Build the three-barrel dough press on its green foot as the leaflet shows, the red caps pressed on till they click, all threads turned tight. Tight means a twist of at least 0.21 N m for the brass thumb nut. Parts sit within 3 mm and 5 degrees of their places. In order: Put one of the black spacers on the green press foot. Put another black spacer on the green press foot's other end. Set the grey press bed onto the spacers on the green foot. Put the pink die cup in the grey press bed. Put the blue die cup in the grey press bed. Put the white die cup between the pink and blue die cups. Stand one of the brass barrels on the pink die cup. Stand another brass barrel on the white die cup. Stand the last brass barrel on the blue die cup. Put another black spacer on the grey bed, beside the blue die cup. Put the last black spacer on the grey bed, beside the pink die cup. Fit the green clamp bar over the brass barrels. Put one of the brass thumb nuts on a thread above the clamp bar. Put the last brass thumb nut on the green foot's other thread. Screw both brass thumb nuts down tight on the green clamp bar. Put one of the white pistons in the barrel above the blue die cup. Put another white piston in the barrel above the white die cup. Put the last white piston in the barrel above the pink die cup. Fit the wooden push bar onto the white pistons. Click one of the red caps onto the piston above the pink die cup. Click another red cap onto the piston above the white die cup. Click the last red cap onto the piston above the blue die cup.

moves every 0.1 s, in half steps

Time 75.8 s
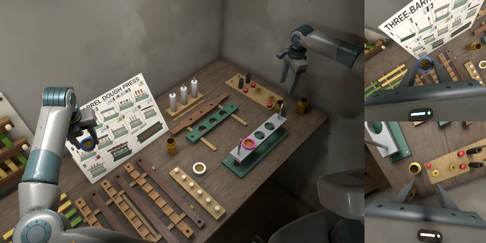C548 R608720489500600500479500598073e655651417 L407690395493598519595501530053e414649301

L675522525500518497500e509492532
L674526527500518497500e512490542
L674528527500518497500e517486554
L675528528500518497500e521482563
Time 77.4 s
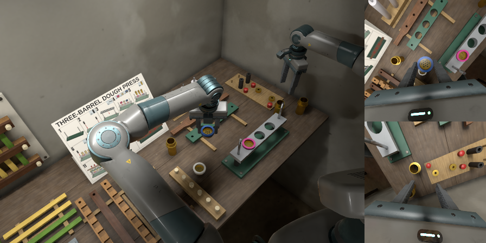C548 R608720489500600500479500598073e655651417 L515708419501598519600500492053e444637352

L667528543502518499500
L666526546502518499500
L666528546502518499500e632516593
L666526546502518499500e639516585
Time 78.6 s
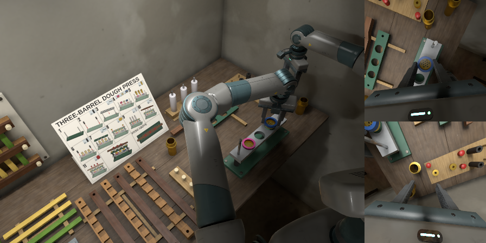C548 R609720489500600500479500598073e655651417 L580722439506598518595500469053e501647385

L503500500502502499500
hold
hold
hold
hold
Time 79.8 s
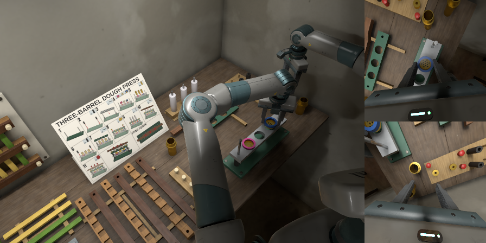C548 R609720489500600500479500598073e655651417 L579723439506598518595500469053e501647385

hold
L497498497
L497502497
L498506494
L499510496
L499510496
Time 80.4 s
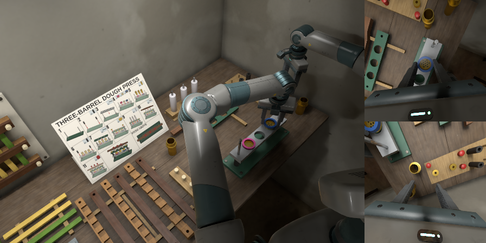C548 R609720489500600500479500598073e655651417 L579724439506598519595500469053e501647385

L497510497
L497510497
L499510498
L497512497
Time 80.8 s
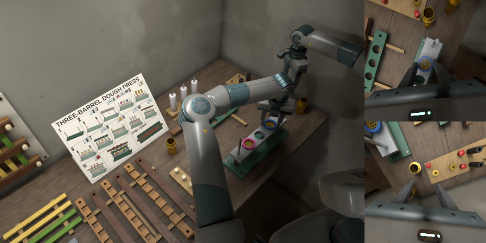C548 R609720489500600500479500598073e655651417 L579726439507598518595500469053e501649385

L497512497
L499510496
hold
L497498497
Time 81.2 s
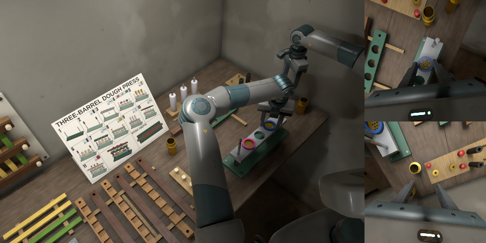C548 R609720489500600500479500598073e655651417 L579727439506598519595500469053e501649385

hold
hold
hold
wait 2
L500498497500500500523
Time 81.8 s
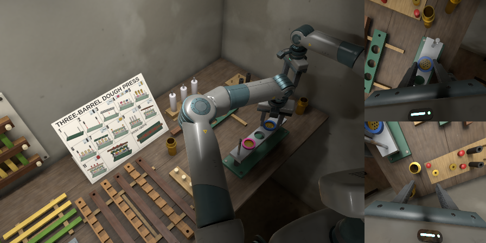C548 R609720489500600500479500598073e655651417 L579727439507598519595500469053e501649385

L500500497
L500498497
L497494497
L495478497
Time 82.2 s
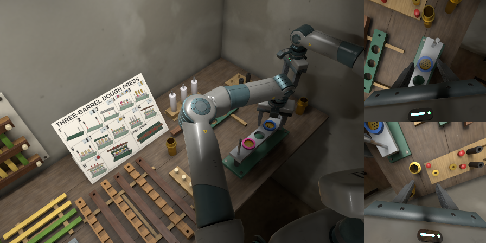C548 R609720489500600500479500598073e655651417 L579727439506598519595500469076e501649385

L488460495
L461458488498500501500
L428466479496500501500
L386480470493500504500
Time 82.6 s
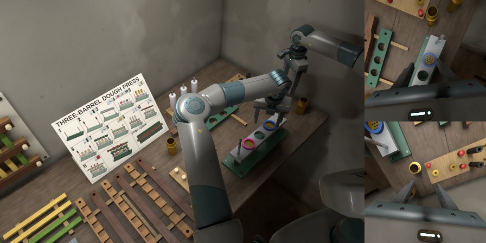C548 R609720489500600500479500598073e655651417 L573721437506598518595500469076e496646384

L357488461490500503500
L338494450490500503500
L333498441490500503500
L336502432488500505500e365500438
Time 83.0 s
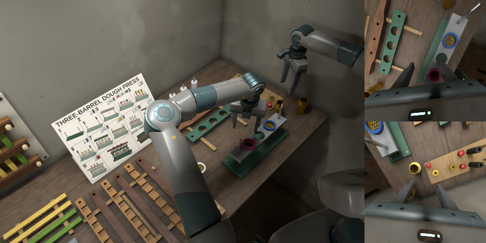C548 R608720489500600500479500598073e655651417 L548721429504599513595500468076e476645377

L339504423488500505500
L344510414487500506500
L348518409488500505500
L354532403488500505500
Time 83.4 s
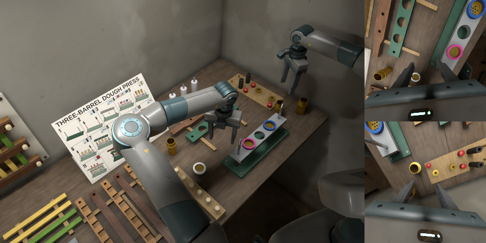C548 R609720489500600500479500598073e655651417 L523723416502600507595500468076e455646365

L364548403488500505500e392532418
L387568412490500503500e412538430
L410582427490498503500
L439588449
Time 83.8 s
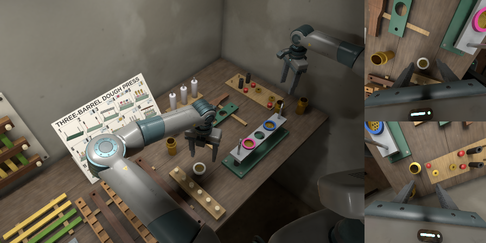C548 R608720489500600500479500598073e655651417 L505733403501600502595500469076e439651352

L463582468
L483558483
hold
L499510496
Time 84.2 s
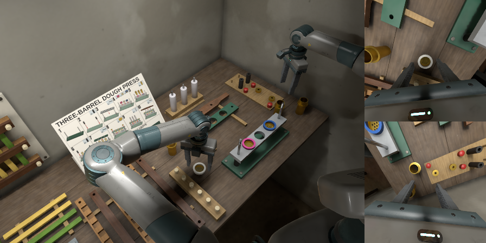C548 R608720489500600500479500598073e655651417 L502743400500600500595500469076e435657350

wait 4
L502498499
L503498500
hold
hold
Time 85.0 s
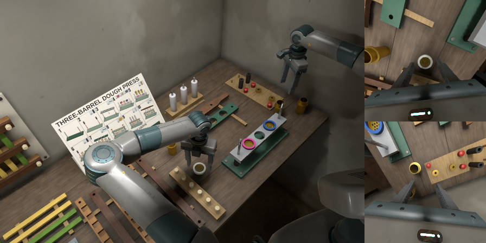C548 R608720489500600500479500598073e655651417 L502743400500600500595500469076e435658351

hold
hold
L499518498
L499534498500502500500
L499534498
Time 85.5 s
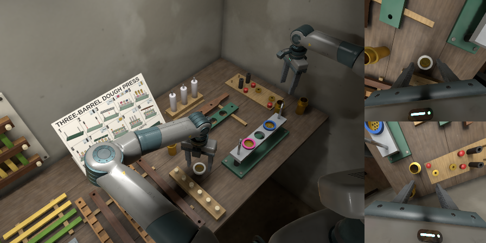C548 R608720489500600500479500598073e655651417 L502745401500600500595500469076e435659351

L500522497
hold
hold
hold
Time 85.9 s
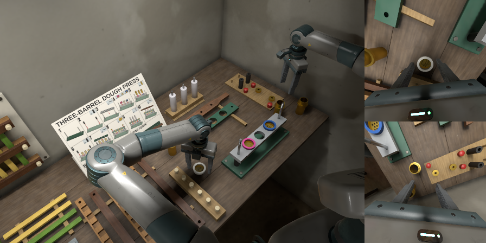C548 R608720489500600500479500598073e655651417 L502748400500600500595500468076e435661351

hold
L500500500500500500460
L500500500500500500460
L500498500500500500460
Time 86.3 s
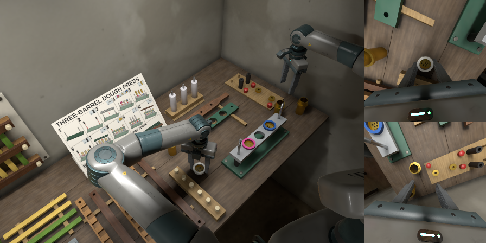C548 R608720489500600500479500598073e655651417 L502748401500600500595500468053e435661351

L500498497500500500490
L500496497500500500490
L500490497500500500490
L503466500
L507438505
L520410515e521450509
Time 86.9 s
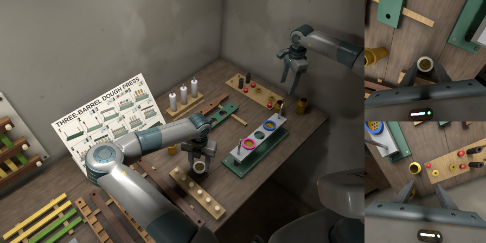C548 R608720489500600500479500598073e655651417 L502744401500600500595500468053e436659351

L537396526e536440522
L563396544e560438544
L586404559
L609418571
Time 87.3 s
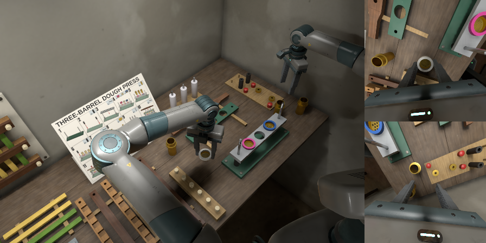C548 R608720489500600500479500598073e655651417 L510728407500600500595500468053e443649356

L627434574
L640450570
L651462564
L657474554e643486574
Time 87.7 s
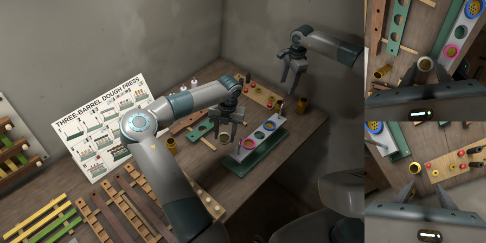C548 R609720489500600500479500598073e655651417 L531719419500600499595500468053e463644370

L661484542
L656496531
L643508521
L610524512
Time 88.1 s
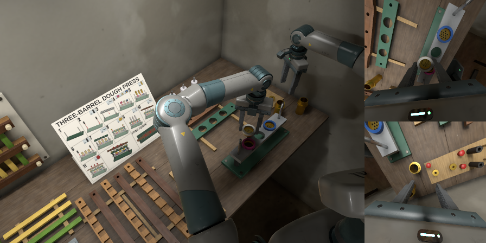C548 R609720489500600500479500598073e655651417 L556718425499600499595500468053e485643380

L575534505
L540528501
L517516499
hold
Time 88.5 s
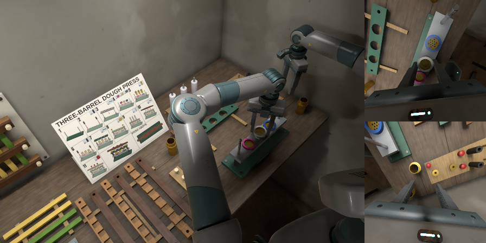C548 R609720489500600500479500598073e655651417 L566723427500600500595500468053e493646383

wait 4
L497498497
hold
hold
L497500497
L499504498
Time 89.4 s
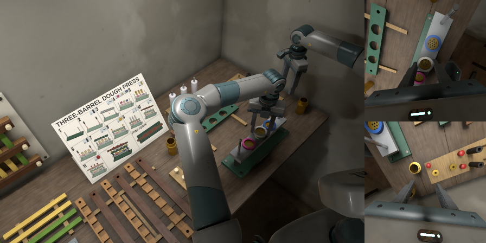C548 R609720489500600500479500598073e655651417 L566723427500600500595500468053e493646383

L499508498
L499510498
L499510498
L497510497
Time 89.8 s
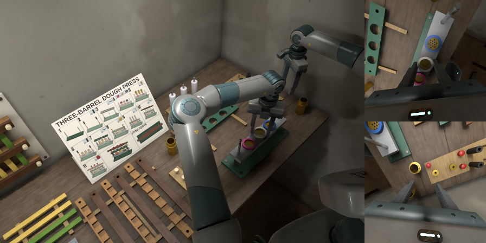C548 R609720489500600500479500598073e655651417 L566725427500600500595500468053e493647383

L497510497
L497512497
L499512498
L499512498
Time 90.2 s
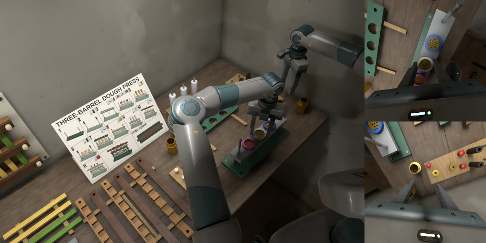C548 R609720489500600500479500598073e655651417 L566727427500600500595500468053e493648384

L499510498
hold
L499498498
hold
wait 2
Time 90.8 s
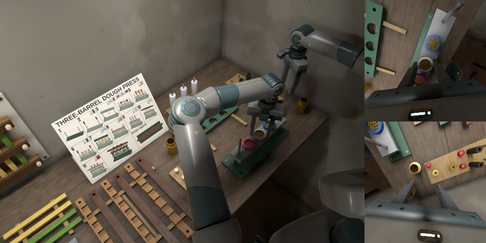C548 R609720489500600500479500598073e655651417 L566728427500600500595500468053e493649384

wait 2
L497498497500498500510
L497500497500498500509
hold
L497494497
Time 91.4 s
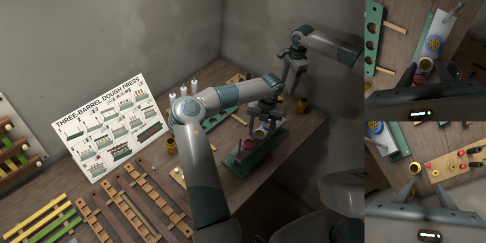C548 R609720489500600500479500598073e655651417 L566728427500600500595500469062e493649384

L496478498
L489462496
L463460497
L434468496
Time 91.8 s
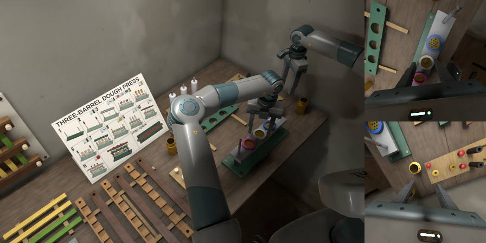C548 R609720489500600500479500598073e655651417 L565724427500600500595500469062e492647383

L394482498
L364490497
L343496496
L334500495
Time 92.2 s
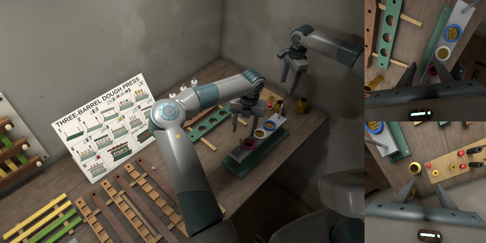C548 R608720489500600500479500598073e655651417 L546722426500600500595500469062e476646377

L331502495
L331504495e388510438
L331504495e394514435
L331504495e399518433
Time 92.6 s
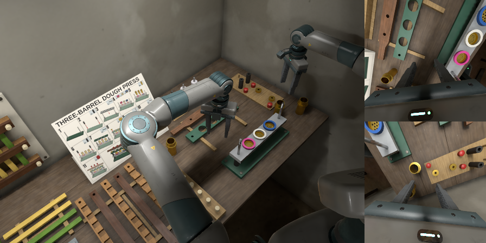C548 R609720489500600500479500598073e655651417 L519722426500600500595500469062e457648367

L331506495e408522434
L331508495e415524433
L334512495e425522435
L344514495
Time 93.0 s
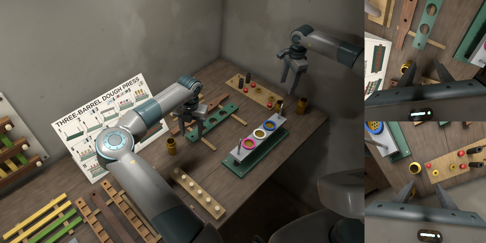C548 R608720489500600500479500598073e655651417 L492724426501600500595499469062e442651356

L370516494
L401518497501500502500
L439514496
L469508497
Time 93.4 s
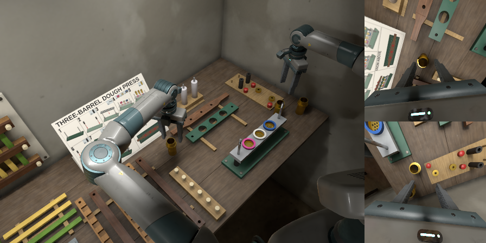C548 R608720489500600500479500598073e655651417 L474727425500600500595500469062e435654349

hold
hold
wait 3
L503498500
hold
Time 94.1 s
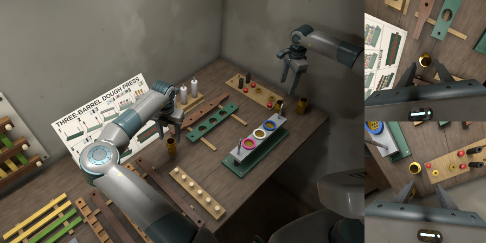C548 R608720489500600500479500598073e655651417 L473727425500600500595500469062e434655348

hold
hold
hold
L502514499
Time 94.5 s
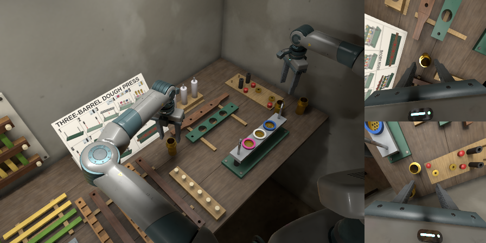C548 R608720489500600500479500598073e655651417 L473727425500600500595500469062e435655349

L502528499
L502540499
L502538499
L500526497
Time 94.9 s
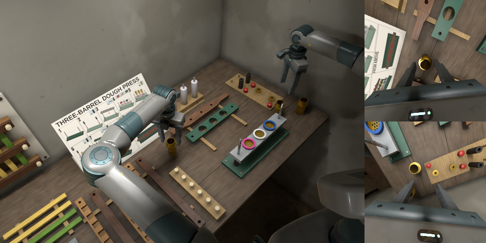C548 R608720489500600500479500598073e655651417 L473733425500600500595500469062e434657349

hold
L500502497
hold
hold
L502500499500500500460
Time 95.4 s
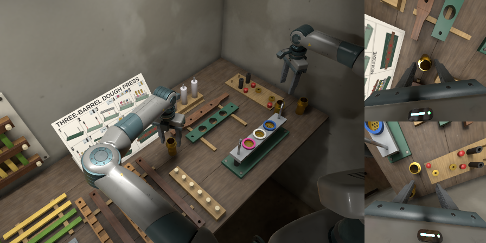C548 R608720489500600500479500598073e655651417 L473734425500600500595500469062e434658349

L502500499500500500460
L502500499500500500460
L500498497500500500490
L500498497500500500490
L500492497500500500490
L503466497
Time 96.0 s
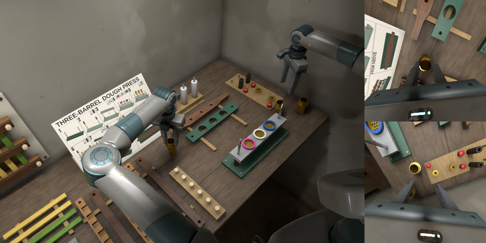C548 R608720489500600500479500598073e655651417 L473734425500600500595500469037e434658349

L510434497
L530402496
L555388491
L591392487e539438522
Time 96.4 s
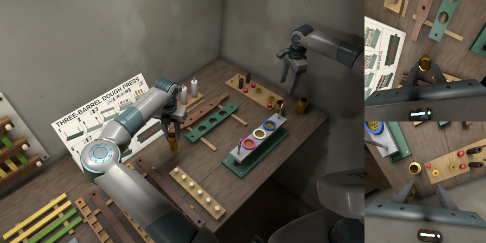C548 R608720489500600500479500598073e655651417 L477722425500600500595500469037e436652350

L620404481e551440533
L645422477e563442541
L660438476e574452550
L671456474e583456556
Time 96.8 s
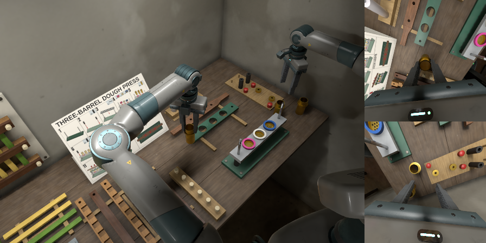C548 R608720489500600500479500598073e655651417 L497709422500600500595500469037e445643355

L676468473
L677480472
L677484472
L673492473
